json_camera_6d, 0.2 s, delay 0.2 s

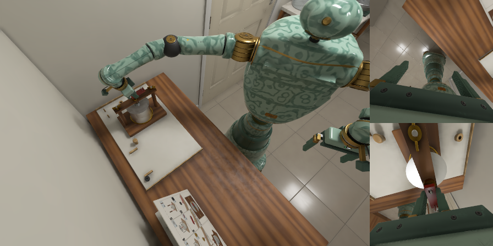R -260 -149 970, 23 22 95, -61 -72 32, 23. L 477 103 641, 2 49 87, -93 -30 19, 110. Base. Camera 1004, -2 -49 -87
{"right": {"position": [-0.260, -0.149, 0.970], "rotation": [-0.755, 0.655, 0.029, -0.614, -0.722, 0.317], "gripper": 0.023}, "left": {"position": [0.477, 0.103, 0.641], "rotation": [-0.359, 0.820, -0.445, -0.933, -0.303, 0.194], "gripper": 0.110}, "base": [0.000, 0.000, 0.000]}

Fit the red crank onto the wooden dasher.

{"right": {"position": [-0.260, -0.149, 0.978], "rotation": [-0.759, 0.648, -0.059, -0.613, -0.681, 0.401], "gripper": 0.000}, "left": {"position": [0.477, 0.102, 0.641], "rotation": [-0.359, 0.820, -0.446, -0.933, -0.303, 0.194], "gripper": 0.110}, "base": [0.000, 0.000, 0.000]}
